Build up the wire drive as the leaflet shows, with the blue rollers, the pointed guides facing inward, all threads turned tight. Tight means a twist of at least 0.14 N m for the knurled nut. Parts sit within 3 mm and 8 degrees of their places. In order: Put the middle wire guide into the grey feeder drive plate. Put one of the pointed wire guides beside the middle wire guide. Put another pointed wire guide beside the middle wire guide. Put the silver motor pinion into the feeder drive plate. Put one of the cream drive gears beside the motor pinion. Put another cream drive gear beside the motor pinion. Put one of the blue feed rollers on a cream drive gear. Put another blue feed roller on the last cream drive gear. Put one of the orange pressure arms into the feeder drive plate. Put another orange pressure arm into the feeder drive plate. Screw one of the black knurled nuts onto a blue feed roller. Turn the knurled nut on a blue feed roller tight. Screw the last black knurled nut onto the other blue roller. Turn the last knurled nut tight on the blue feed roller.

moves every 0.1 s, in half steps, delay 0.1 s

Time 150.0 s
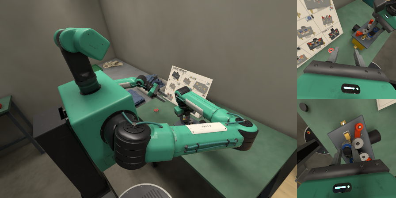C534 R524682443498600502592501539033e561623357 L501665489570566474466500406050e372636521

R500498497501394499500
R500498497501394499500
R500498497500394500500
R500498497500394500500
R498498496500394500500
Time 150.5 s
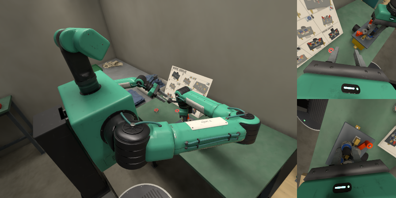C534 R524682443498600501520499598033e562616358 L501665489570566474466500406050e371636521

R500496497500394500500
R500498497500394500500
R500498497501394499500
R500498497501398499500
R500498497500420500500
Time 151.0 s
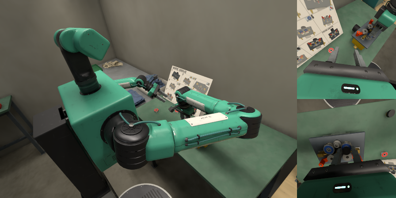C534 R524682443498600501432497573033e564611359 L501665489570566474466500406050e371636521

R500498497500446500500
R500500497500472500500
hold
hold
hold
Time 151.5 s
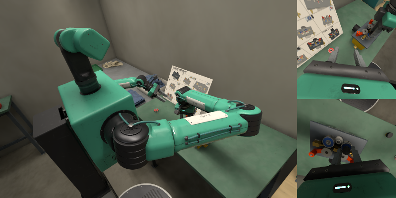C534 R524682443497600501411497546033e564608360 L501665489570566474466500406050e371636521

R498498496500500500481
hold
hold
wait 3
R497498497500530500500
R497498497500562500500
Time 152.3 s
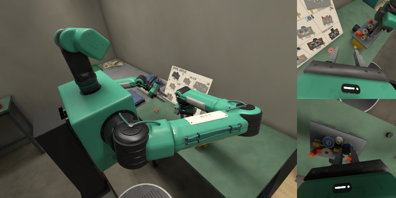C534 R524682443497600501411497546024e564608359 L501665489570566474466500406050e371636521

R497498497500588500500
R497498497500604500500
R497498497500612500500
R497498497500614500500
R497498497499614501500
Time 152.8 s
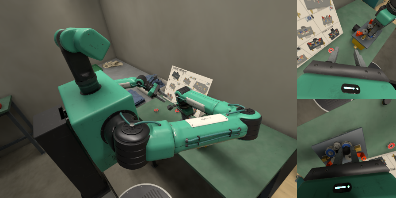C534 R524682443498600501469498595024e563613359 L501665489570566474466500406050e371636521

R497498497500614503500
R496498499501614501500
R496498499500614503500
R496498499500614503500
R496498499501614501500
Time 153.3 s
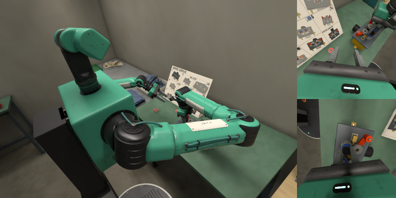C534 R524682443498600501565500576024e562619357 L501665489570566474466500406050e371636521

R494498497501614501500
R494498497500614503500
R494498497501614501500
R493498499501614501500
R493498499501614501500e489526498
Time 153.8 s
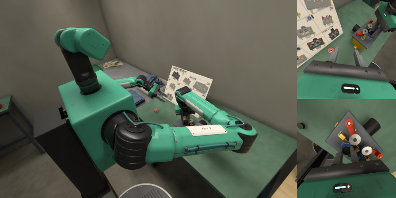C534 R524682443499600501599501484024e559627356 L501665489570566474466500406050e371636521

R493498499501614501500
R493498499501614501500
R493498499501614501500
R492498500501614501500
R492498500503612503500
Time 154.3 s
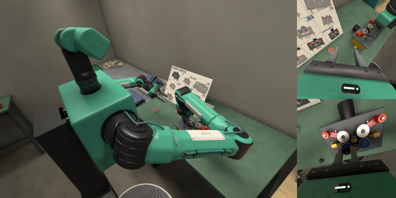C534 R524682443499600500538501408024e556634355 L501665489570566474466500406050e371635521

R492498500503614503500
R492498500501610501500
R494498500501588501500
R499498499501564501500
R501498496500536500500
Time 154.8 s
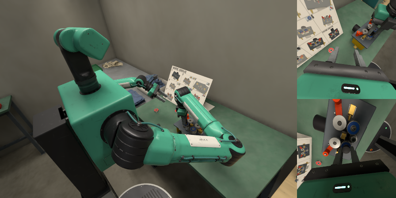C534 R524682443498600501455500411025e551643355 L501665489570566474466500406050e371635521

hold
R500498494
hold
hold
R500498494500516500500
R500498494500528500500
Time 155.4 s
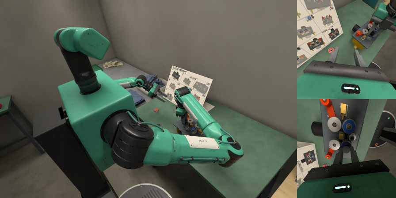C534 R524682444498600501437500422024e550645355 L501665489570566474466500406050e372636521

R498498493500524500500
hold
hold
R500498492499504501510
R500498492499504501509
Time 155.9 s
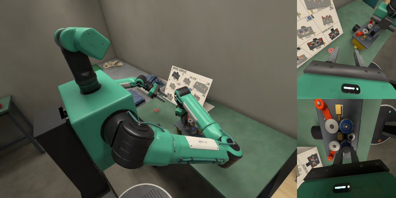C534 R524682444498600502428500430024e549646355 L501665489570566474466500406050e371636521

hold
R500498497
R500496500 L499500499
R500482500 L496506496502500504500
R501466496501498499517 L491516489503500511500
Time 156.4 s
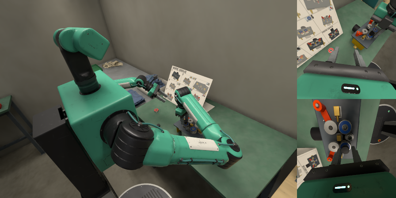C534 R524682443498600501427499432033e549646355 L501665489570566474466500406050e371636521

R508454483497488495500e523466502 L483530480507500519500
R517450469493478493500e542434498 L474542475510502528500
R525460463490470491500e552414490 L469548472513502530500
R526472459489466488500e549408485 L467552471513502533500
R526482456491464486500e538422478 L469554469513502533500
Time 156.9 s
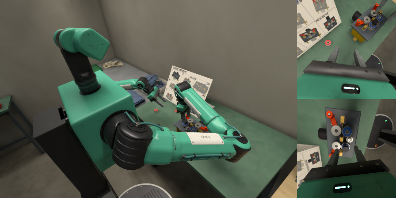C534 R526673440502600498435500424050e556634355 L497672485559578478465500406050e376639521

R526486456492464488500e528442474 L469554469513502533500
R525490458492466488500e521454473 L466554469515502535500
R526490456492466488500e521444473 L467554471513502536500
R526490456494464486500e520446469 L469554469513502533500
R525490458495464485500 L469554469513504533500
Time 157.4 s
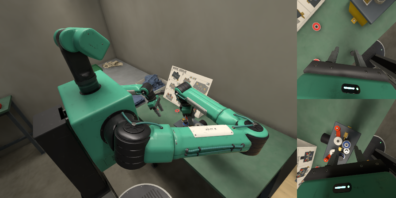C534 R533669428517598494465500406050e564617348 L488688477529595488463500407050e386646519

R525490458498466485500 L467552471513504533500
R525488458498466485500 L470548473513502530500
R525490458498464485500 L478536480510502522500
R523490459499464486500 L485522487506500514500
R523490459499466486500 L491510492503500508500
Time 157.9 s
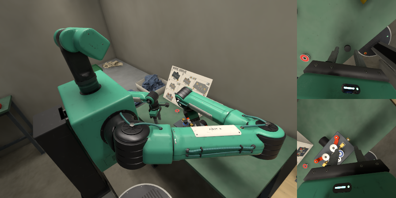C534 R540667419531595498494500400050e567609337 L481701471504600498461500408050e397653515

R523490459502466486500
R523490459503464484500
R523490459503464484500
R523490459505464486500
R523490459506464487500
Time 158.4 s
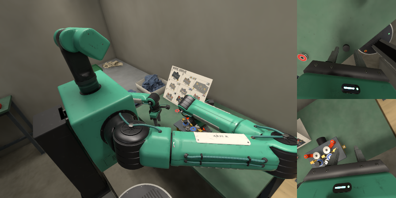C534 R547665408543589514529500404050e567605319 L480703470499600500461499408050e398654514

R523490459506466487500
R523490459506466487500
R523492459508466488500
R523492459511464488500
R522490458511464488500
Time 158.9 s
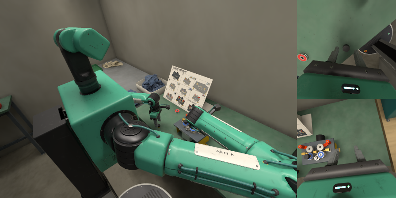C534 R554662398546582533558501418050e561601294 L480703470499600500461499408050e398654514

R523490459511464488500
R522490461512464489500
R522492461512466492500
R521492462512468492500
R519492466511470494500
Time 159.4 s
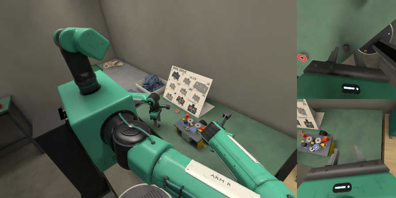C534 R560660387540573555581501441050e545596267 L480703470499600500461499408050e398654514

R516494474510476495500
R510494482508482497500
R505496491
R500496497
hold
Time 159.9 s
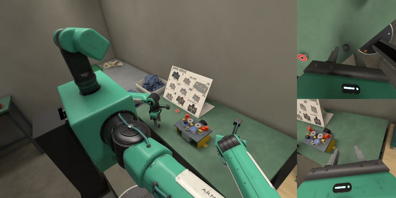C534 R565659381531567567591501457050e534594256 L480703469499600500461500408050e398654514

hold
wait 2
R496498502 L497500500
L496500502
R496498502
hold
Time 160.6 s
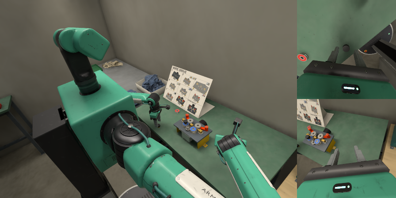C534 R564659381531567567590501457050e534594256 L480703470499600500461500408050e398654514

hold
hold
L499512501
L500526503
L499530501499500499500
L497524500
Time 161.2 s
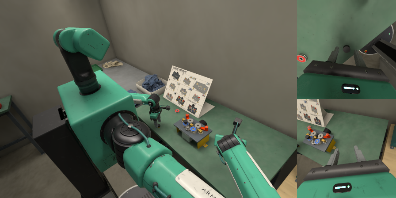C534 R564659381531567567590501457050e534594256 L480706470499600500461500408050e398655514

L497514500
hold
hold
L499498499501500499466
hold
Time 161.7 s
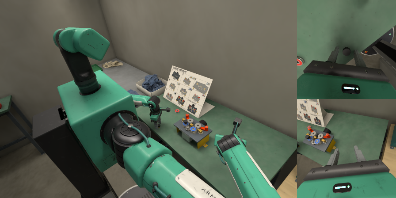C534 R564659381531567567590501457050e534594256 L480709470500600499461499408050e397655513

L497498500500500500500
hold
hold
hold
L500482500500500500490
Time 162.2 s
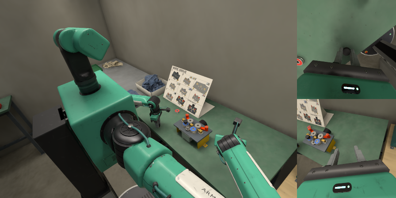C534 R564659381531567567590501457050e534594256 L480709470500600500461500408024e397655513

L501462499500496500500
L509438492500486500500
L516424485500476500500
L524428479500468500500
L527444476500462500500e555496501
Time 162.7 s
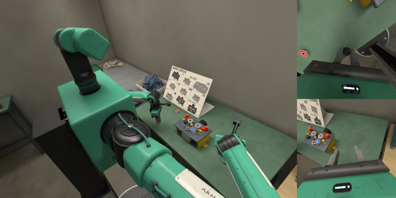C534 R564659381531567567590501457050e534594256 L482698469500600500470500405024e401655514

L530460476500460500500e559480512
L528466477500460500500e559470518
L528472477500460500500e556470515
L527474479499460499500e555468514
L528478477499462499500e553466513
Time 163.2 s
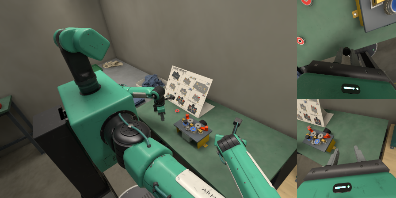C534 R564659381531567567590501457050e534594256 L491686462500600500508500400024e415650516

L528480477500462500500e551476503
L528480477500460500500e551478500
L527482476500460500500e548482497
L527480479499462499500e547476499
L527480479499462499500e547478496
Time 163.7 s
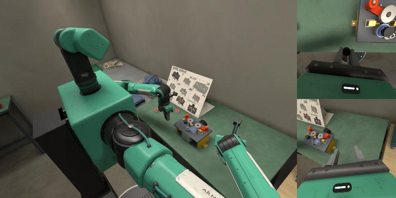C534 R564659381531567567590501457050e534594256 L499682456500600500543500410024e429644517

L527482479500460500500e548472497
L527482476500460500500e549474493
L528480477500460500500e547468496
L527480476499462499500e543478490
L527480479499462499500e539490484
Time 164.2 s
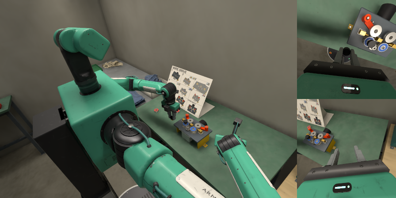C534 R564659381531567567590501457050e534594256 L507677450500600500572500430024e441637516

L526482477500462500500e540488485
L527480479500460500500e543476488
L528480477500460500500e542476486
L528480477500460500500e542472486
L527482479500462500500e540474485
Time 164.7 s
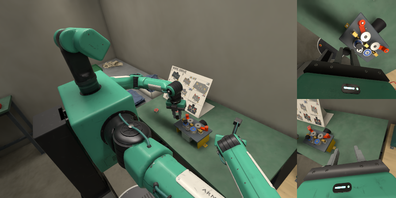C534 R564659381531567567590501457050e534594256 L514672444500600500592500460024e452632513

L527482479499462499500e534488480
L527480476499462499500
L526482477500460500500
L526484477500460500500
L527486479500460500500
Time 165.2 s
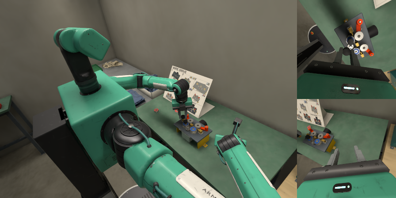C534 R564659381531567567590501457050e534594256 L522668438499600500600501495024e461629507

L527488479501462499500
L527492479501462499500
L528498477500462500500
L528508477499460499500
L526520477499462499500
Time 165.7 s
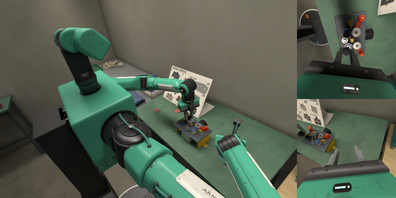C534 R564659381531567567590501457050e534594256 L530667432499600500596501530024e468631500

L517538483500470500500
L512550489500480500500
L504546496501490499500
L500532500
L497516500
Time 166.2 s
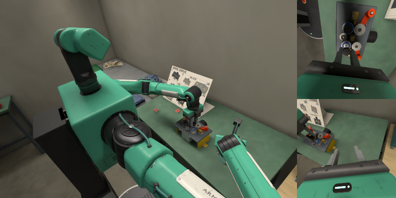C534 R564659381531567567590501457050e534594256 L535677429499600501588500548024e470636494

hold
hold
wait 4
L496496502
hold
hold
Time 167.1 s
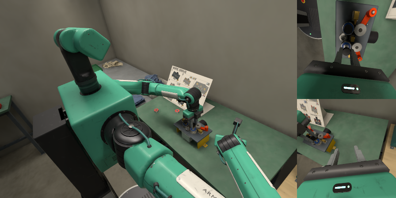C534 R564659381531567567590501457050e534594256 L535678429500600501588500548024e469637494

hold
L496502502497498500500
L493504502
L493508502
L496508502
L497510500
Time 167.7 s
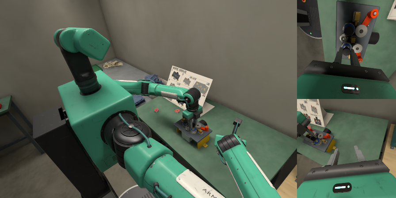C534 R564659381531567567590501457050e534594256 L534680429499600499587501549024e468638494

L497508500
L497506500
hold
hold
L497498503500530500500
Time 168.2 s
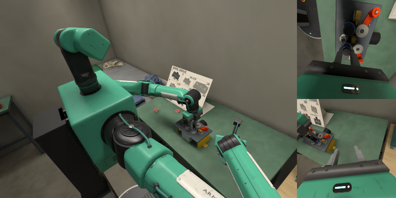C534 R565659381531567567590501457050e534594256 L534681429500600499587501549024e468639494

L497498503500562500500
L497498503501590499500
L497498503501604499500
L499498501500612500500
L499498501500614497500
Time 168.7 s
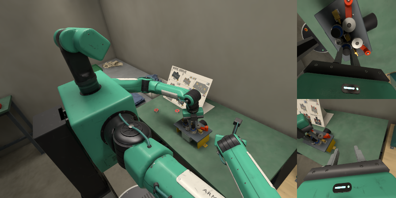C534 R564659381531567567590501457050e534594256 L534681429499600500600501493024e469633496

L499498501500616497500
L499498501500614497500
L500498500500614497500
L500498500499614499500
L500498500499614499500
